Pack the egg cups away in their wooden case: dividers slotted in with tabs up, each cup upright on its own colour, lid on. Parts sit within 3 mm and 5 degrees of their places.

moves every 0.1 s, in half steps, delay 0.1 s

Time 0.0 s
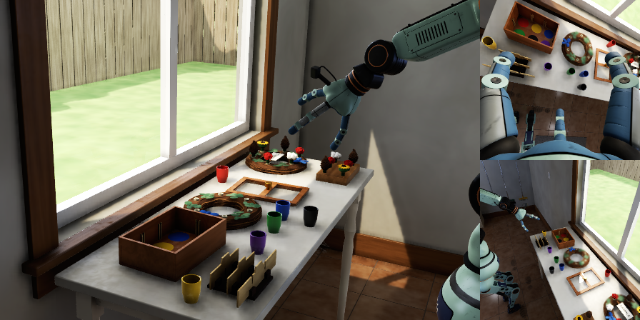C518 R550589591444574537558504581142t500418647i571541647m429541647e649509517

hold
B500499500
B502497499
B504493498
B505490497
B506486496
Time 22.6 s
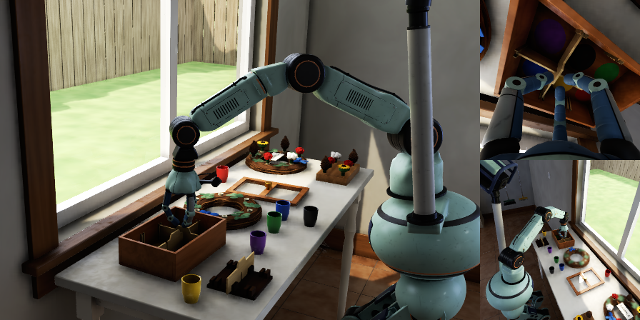C518 R471662606500600499454500411022t500478646i514509646m485509646e547561625

R556442441500548500500i503501501
R565468428500564500500
R565486428498572499500
R561494433500574497500m499500500
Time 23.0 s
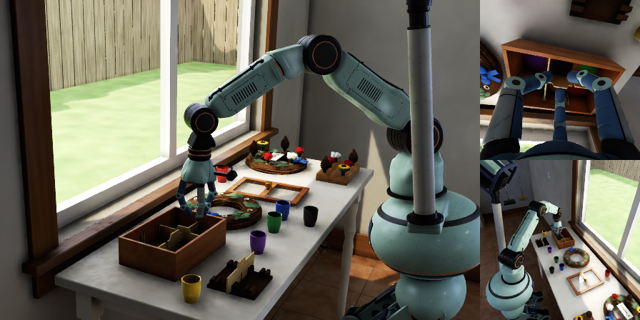C518 R485651591499600500419499441027t500478647i519511647m482511646e557546619

R559498436500574497500
R558500438498574499500
R559504436498574499500
R561508433498572499500
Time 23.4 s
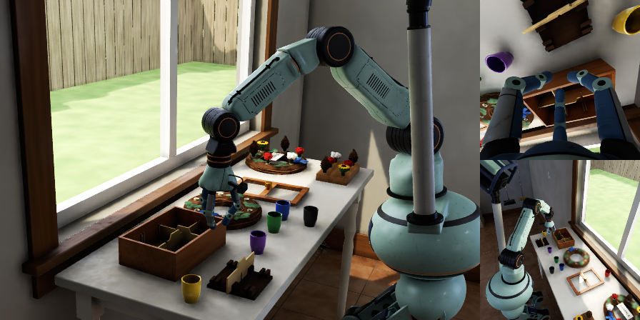C518 R498651578499600500400500492028t500478647i519511647m481511646e562542614

R566516427498572499500
R566524427498568499500
R546534449498548499500
R520540478498526499500
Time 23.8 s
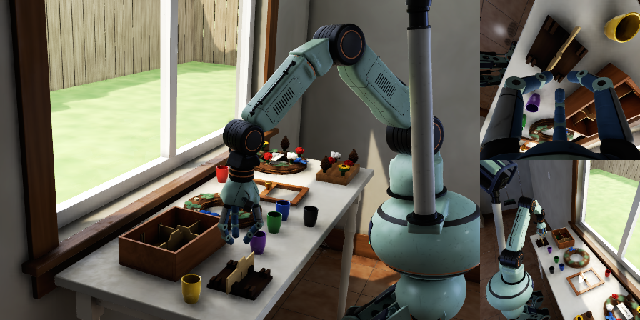C518 R510656563499600500407499537028t500478647i519511647m481511646e566541606

R505534496
R500520500
R500510500
hold
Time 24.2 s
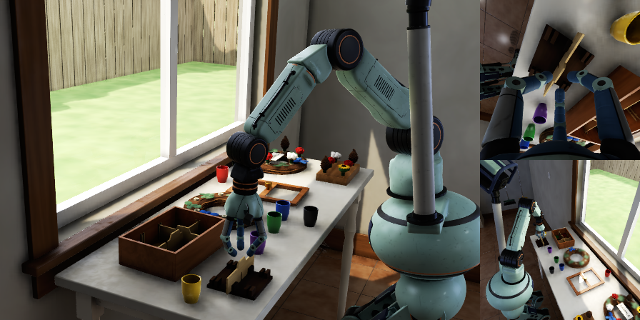C518 R511661563500600500409500541028t500478647i519511647m481511646e564543605

hold
hold
R499514502t500505500i495497500m504498500
R498528503
R498530503t500505500m504498500
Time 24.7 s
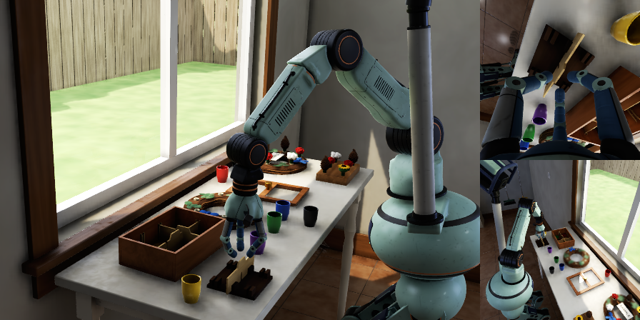C518 R511663563500600500409500541024t500480647i517510647m482510647e563545604

R499522502t500505500i495497500m504498500
R502514501t500505500i495497500m504498500
Rt500505500i495497500m504498500
Rt500505500i495497500m504498500
